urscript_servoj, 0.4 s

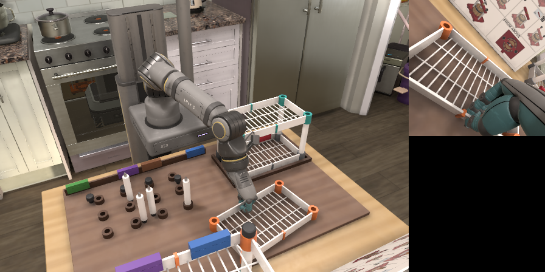R joints 23 53 45 61 -44 57 23, 637 16 34, -23 2 -97, 97 -5 -23, 0, tips 12 32 104, 19 41 105, 7 44 104. Torso joints 473. Base. Camera 1136 -308 663, -75 33 -57, 43 90 -3
servoj([0.4016, 0.9212, 0.7932, 1.0609, -0.7680, 0.9884, 0.3984])
rq_move(255)
set_thumb([0.012, 0.032, 0.104])
set_index([0.019, 0.041, 0.105])
set_middle([0.007, 0.044, 0.104])
set_torso([0.473])
set_base([0.000, 0.000, 0.0000])

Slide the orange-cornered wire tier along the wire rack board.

servoj([0.5311, 0.9634, 0.8453, 1.0150, -0.7627, 1.0091, 0.2299])
set_thumb([0.018, 0.061, 0.088])
set_index([0.015, 0.027, 0.099])
set_middle([0.004, 0.032, 0.098])
